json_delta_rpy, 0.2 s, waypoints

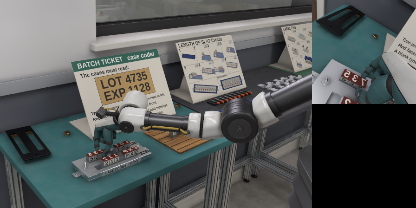R 674 -356 41, 14 15 -98, 71 -70 0, 13, tips 15 28 124, 15 67 126, 6 44 67, -10 41 60, -22 41 54. Base. Camera 427 636 637, 7 -92 -38, -99 -9 5

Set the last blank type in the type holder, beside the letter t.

{"arm": {"position": {"x": -6.3, "y": -8.5, "z": 22.7}, "rotation": {"roll": -0.3, "pitch": 0.2, "yaw": 0.0}, "grip": 0.14, "thumb": {"thumb_x": 0.1, "thumb_y": -0.5, "thumb_z": 0.0}, "index": {"index_x": 0.0, "index_y": -0.3, "index_z": -0.1}, "middle": {"middle_x": -0.1, "middle_y": 0.0, "middle_z": 2.6}, "ring": {"ring_x": 0.0, "ring_y": -0.6, "ring_z": 5.3}, "little": {"little_x": 1.1, "little_y": -1.3, "little_z": 3.9}}}
